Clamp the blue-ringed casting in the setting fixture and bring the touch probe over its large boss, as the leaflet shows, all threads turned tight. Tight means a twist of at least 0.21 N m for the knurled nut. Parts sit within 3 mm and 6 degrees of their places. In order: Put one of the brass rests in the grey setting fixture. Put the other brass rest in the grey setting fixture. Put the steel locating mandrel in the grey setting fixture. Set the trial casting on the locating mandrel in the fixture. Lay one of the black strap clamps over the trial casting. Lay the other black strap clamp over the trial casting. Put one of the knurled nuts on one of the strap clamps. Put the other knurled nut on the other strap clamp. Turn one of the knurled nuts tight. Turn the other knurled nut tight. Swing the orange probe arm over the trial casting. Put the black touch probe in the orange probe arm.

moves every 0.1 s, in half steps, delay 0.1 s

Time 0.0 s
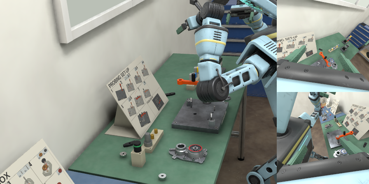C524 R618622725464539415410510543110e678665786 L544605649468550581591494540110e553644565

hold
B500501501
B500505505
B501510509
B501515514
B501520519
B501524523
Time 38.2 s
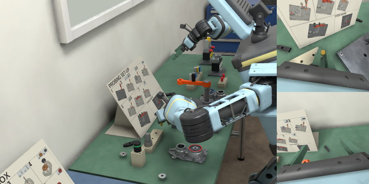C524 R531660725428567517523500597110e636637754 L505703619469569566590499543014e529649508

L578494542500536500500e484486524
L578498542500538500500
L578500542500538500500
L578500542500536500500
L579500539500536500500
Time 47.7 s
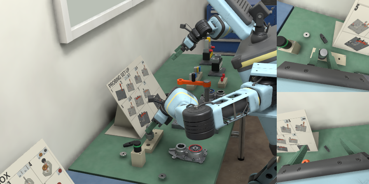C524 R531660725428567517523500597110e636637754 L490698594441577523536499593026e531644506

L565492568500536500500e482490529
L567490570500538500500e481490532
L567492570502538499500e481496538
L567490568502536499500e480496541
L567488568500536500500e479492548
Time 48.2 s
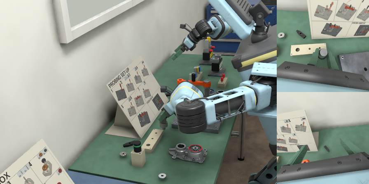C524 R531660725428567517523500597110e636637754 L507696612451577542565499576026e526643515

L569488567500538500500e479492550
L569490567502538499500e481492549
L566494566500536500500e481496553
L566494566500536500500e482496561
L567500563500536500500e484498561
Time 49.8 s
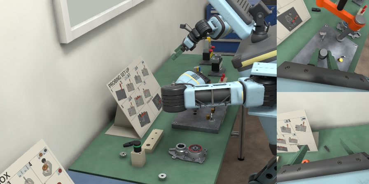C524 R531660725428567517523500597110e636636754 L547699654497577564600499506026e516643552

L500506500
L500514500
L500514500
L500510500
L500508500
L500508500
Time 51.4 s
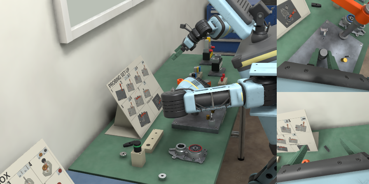C524 R531660725428567517523500597110e636636754 L547707654497577564600499506035e516649552

hold
R502502499500496500460 L500490496e499486498
R507504495499490498500 L501474491e497470493
R511510491498482496500 L498458486e499466483
R517514489500472494500 L499446481500502500500e501460476
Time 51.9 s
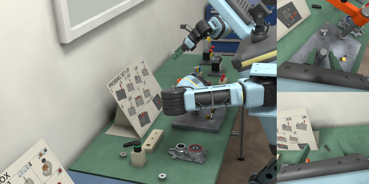C524 R532661724428568513518500598082e637637754 L547703653497576564600499506040e516646551

R520516485499464492500 L482454471496508502500
R522520485499462492500 L455478458489520500500
R522516485499464492500 L434496449487528501500e513446436
R523518486499466492500 L427506443487530501500e515460442
R521516487501466493500 L427508439486530502503
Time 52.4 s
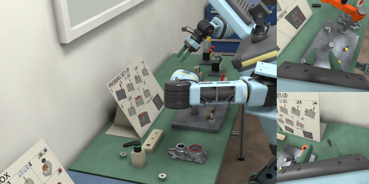C524 R538666721432573491486500599070e644639755 L537696642505580559600500491040e517634539

R523518486501464493500 L426508435486532503500
R524518486501462493500 L425510429486536503500
R525518488501462493500 L424510425484538504500
R525518488503464492500 L424510425485538506500
R525518488503464492500 L422508426486536508500
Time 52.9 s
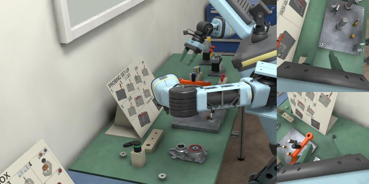C524 R544671717444577471454500589070e648640755 L517698623519587545592500461043e521635526

R525518488503462492500 L420510427486536508500
R527518487504462494500 L421510433489536509500e499500503
R528518489506462493500 L419512440489536509500
R529518490506462493500 L416512448487536512500
R526518489506462493500 L415514457487536512500
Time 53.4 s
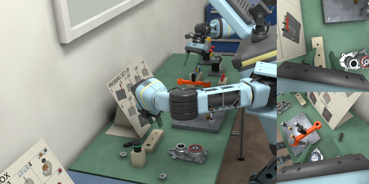C524 R551675714462582458426500568070e647641755 L496700604524593527574500433043e521637525

R526518489507464495500 L414514468490534513500
R526518489507464495500 L412518480491534515500
R527518491507462495500 L409518494491536515500
R526518494507462495500e487498501 L415520504493532514500
R526518494506464498500e487496499 L433516510494524511500
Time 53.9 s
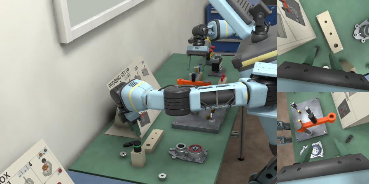C524 R558680712481586453408500538070e644642755 L472705598520597512549501413043e517639538

R527518491507464497500e489498500 L454512510495518509500
R529516490508462499500 L478504509
R527518493508462499500
R526516494508462499500
R526518494508464499500
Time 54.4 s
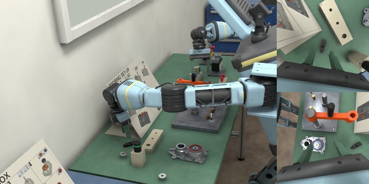C524 R566685710498590456400500504070e641642755 L464707599516598508540501408043e516642550

R526518494506464500500
R526518494507462501500
R524518495507462501500
R524518495507464501500
R524518495507464501500
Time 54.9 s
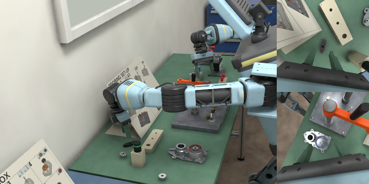C524 R572690708511593464405500469070e638643755 L464707599516598508540501408043e516642549

R524518496508464503500
R524516495508462503500
R522516495506462504500e496496500
R522518495506464504500
R522518495507464506500
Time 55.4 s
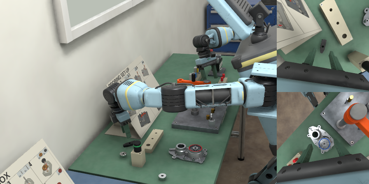C524 R579695707519595476421500439070e637644755 L464707599516598508540501408043e516642549

R522516495507462506500
R522516495504462505500
R522518495504464505500
R520518496505464507500
R519516494503464507500
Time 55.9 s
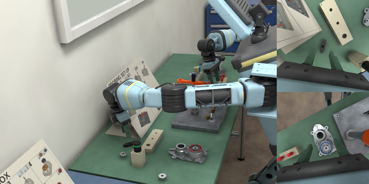C524 R585700706519597488447500415070e638645755 L464707599516598508540501408043e516642549

R519516494502466506500
R516512496502474506500
R510508498502484504500
R504504498501492502500
hold
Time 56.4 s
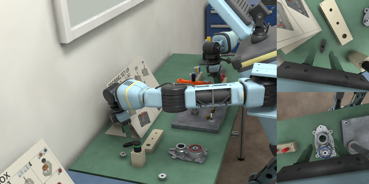C524 R589703705516598495469500405070e640646755 L464707599516598508540501408043e516642549

hold
R504514500
R508532499
R512548497499502498500
R514556497e506510500
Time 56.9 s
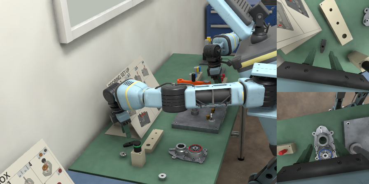C524 R590708705517598495469500405070e641648755 L464707599516598508540501408043e516642549

R510546498
R504530498
R500516500
hold
hold
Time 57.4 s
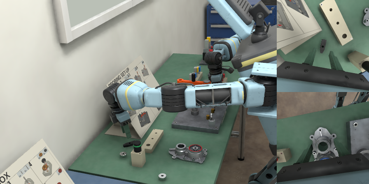C524 R591717704517598494468500405070e641650755 L464707599516598508540501408043e516642550

R500500500501500502460
R500500500500500500460
R500500500500500500461
hold
hold
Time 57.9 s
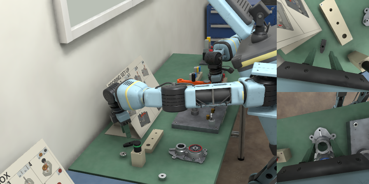C524 R591717704517598494468500405048e641650755 L464707599516598508540501408043e516642550

hold
R500498500
R500486500
R500472500
R497462499
R497462499
R500476500
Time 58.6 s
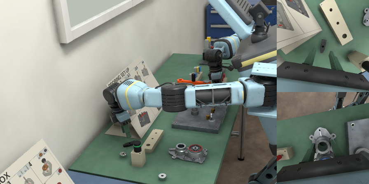C524 R591712704517598494468500405048e642649755 L464707599516598508540501408043e516642550

hold
hold
R498498501
hold
hold
R497486497501508502500
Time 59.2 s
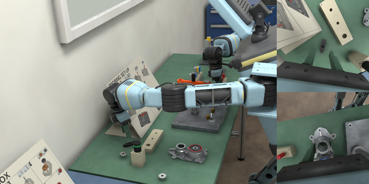C524 R591709704517598494468500405048e642648755 L464707599516598508540501408043e516642550

R496474495501516502500
R495460493500526500500
R494452492500534500500
R492446490501538502500
R491444489501538502500
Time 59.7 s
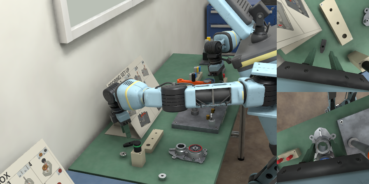C524 R590700703515598491448500415048e642646755 L464707599516598508540501408043e516642550

R491444489500538500500
R490444491500538500500
R490444491500538500500e495476498
R492444490500538500500
R492444490501538502500
